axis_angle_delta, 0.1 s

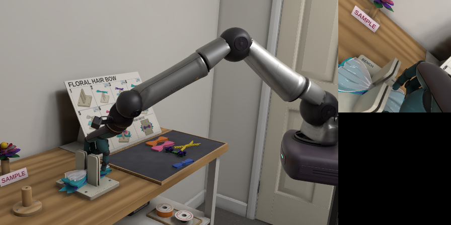R 704 264 58, 0 0 -100, 95 -31 0, 26, tips 15 18 124, 15 75 125, 6 45 63, -10 42 56, -22 41 51. Base. Camera 246 1155 489, 25 -94 -25, -96 -27 5

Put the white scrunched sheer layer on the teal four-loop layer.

position: 0.0 0.0 0.0; gripper: 2.8; thumb: 0.0 -0.2 0.0; index: 0.0 0.2 0.0; middle: 0.0 0.0 0.0; ring: 0.0 -0.1 0.0; little: 0.0 0.0 0.0
base: 0.0 0.0 0.0
